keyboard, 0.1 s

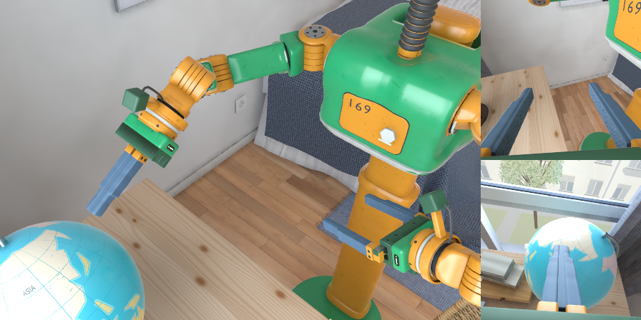R -200 485 409, -58 53 -62, -75 -5 66, 0. L 185 555 457, -50 38 78, 84 -2 55, 80. Camera 1673, 1 69 72, 100 -1 0

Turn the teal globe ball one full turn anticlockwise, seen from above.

R> a12 f5 s15 k2 e1
